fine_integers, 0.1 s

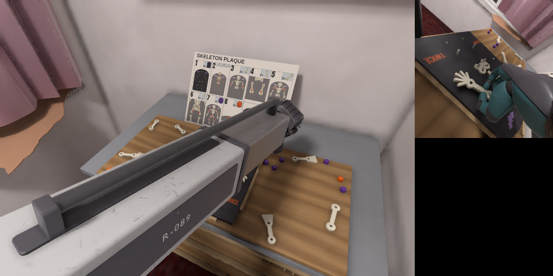R 612 163 799, -4 -5 -100, -50 86 -3, 0, tips 18 37 104, 19 58 104, 7 33 74, -8 29 68, -17 30 60. Base. Camera 194 -149 1382, 49 57 -66, 72 -69 -6
61177,16301,79940,8038,-29780,641,0,1774,3651,10386,1933,5829,10387,681,3267,7383,-806,2881,6773,-1678,3045,5970,0,0,0

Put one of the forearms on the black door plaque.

61116,16267,79058,8037,-29780,642,0,1778,3888,10200,1937,5331,10089,674,3269,7444,-836,2899,6657,-1660,3062,6100,1,-1,0
